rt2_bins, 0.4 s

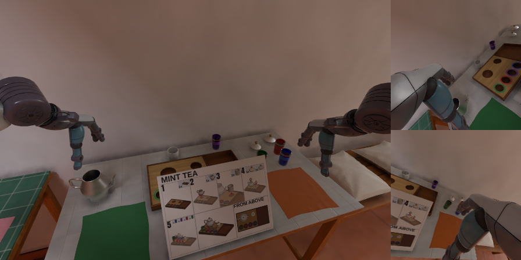R 638 -369 348, -1 0 -100, 100 0 -1, 119, tips 21 -14 152, 30 130 154, 6 130 154. L 639 366 356, 0 0 -100, -100 1 0, 119, tips 21 14 152, 30 -130 154, 6 -130 154. Base. Head 1 32. Camera 145 1 748, 85 2 -53, 3 -100 0

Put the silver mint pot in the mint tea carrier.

0 128 128 128 128 128 128 0 128 128 128 128 128 128 128 128 128 128 128 128 128 128 128 0 128 128 128 128 128 128 128 128 128 161 75 141 128 128
